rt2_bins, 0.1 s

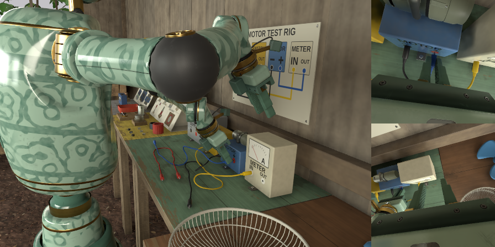R 478 -319 255, 52 0 -86, -2 -100 -1, 34. L 494 -119 48, 54 0 -84, 0 -100 -1, 10. Base. Camera 44 -893 406, 35 90 -26, 93 -36 0

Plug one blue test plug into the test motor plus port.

0 128 128 128 128 128 128 176 131 128 128 128 128 128 255 128 128 128
